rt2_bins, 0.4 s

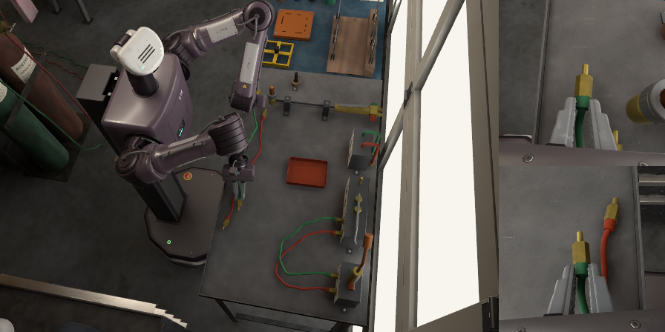R 332 -126 47, 8 -60 -80, -99 -14 0, 13. L 311 307 48, 3 60 -80, 100 -5 0, 13. Base. Camera 581 -697 1493, -15 43 -89, 98 19 -7

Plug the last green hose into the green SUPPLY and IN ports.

0 136 128 188 129 128 139 255 137 126 187 128 127 117 255 128 128 128
